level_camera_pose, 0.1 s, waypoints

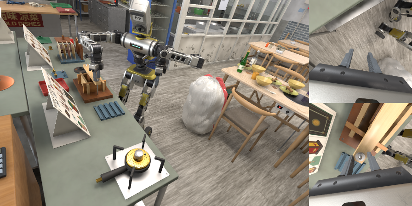R -305 632 1097, 1 100 0, 20 0 98, 40. L 109 572 1058, 0 100 0, 9 0 100, 42. Base. Camera 1603, 9 58 81, 99 -16 0
R424658524501600500520500598040 L527643514500600500509500600042 B500500500

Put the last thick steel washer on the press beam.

R411653534500600500520500598044 L528643515500600500509500600042
